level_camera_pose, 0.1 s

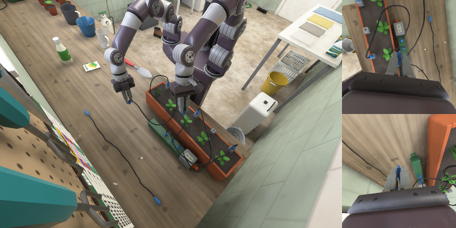R -152 653 487, 19 93 -30, 86 -1 51, 12. L 110 541 376, 13 92 -38, -94 -1 -35, 12. Base. Camera 1700, 9 84 54, 99 -10 0
R462663372519593470586499551012 L528635344513592462406499465012 B500500500

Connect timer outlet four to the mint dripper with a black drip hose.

R468661363522590462587499549000 L531639352512596476411500454000
